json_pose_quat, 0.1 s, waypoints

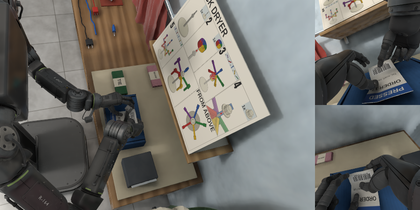R 448 -75 123, -2 71 -70, 80 -41 -44, 26, tips 13 20 104, 20 59 106, 5 59 105, -8 34 55, -18 32 50. L 429 -29 120, 63 -27 -73, -78 -22 -58, 49, tips 16 -11 104, 20 -73 105, 5 -73 105, -8 -34 55, -18 -33 50. Base. Camera 306 -408 1056, 25 37 -90, 96 -20 18
{"right": {"position": [0.448, -0.075, 0.123], "rotation": [0.351, -0.822, -0.418, -0.165], "gripper": 0.026, "thumb": [0.013, 0.020, 0.104], "index": [0.020, 0.059, 0.106], "middle": [0.005, 0.059, 0.105], "ring": [-0.008, 0.034, 0.055], "little": [-0.018, 0.032, 0.050]}, "left": {"position": [0.429, -0.029, 0.120], "rotation": [0.114, -0.701, 0.612, -0.347], "gripper": 0.049, "thumb": [0.016, -0.011, 0.104], "index": [0.020, -0.073, 0.105], "middle": [0.005, -0.073, 0.105], "ring": [-0.008, -0.034, 0.055], "little": [-0.018, -0.033, 0.050]}, "base": [0.000, 0.000, 0.000]}

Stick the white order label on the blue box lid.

{"right": {"position": [0.449, -0.074, 0.123], "rotation": [0.351, -0.822, -0.417, -0.164], "thumb": [0.013, 0.021, 0.104], "little": [-0.018, 0.033, 0.050]}, "left": {"position": [0.430, -0.028, 0.115], "rotation": [0.116, -0.698, 0.615, -0.348], "gripper": 0.062, "thumb": [0.007, 0.002, 0.104], "index": [0.020, -0.072, 0.105]}}
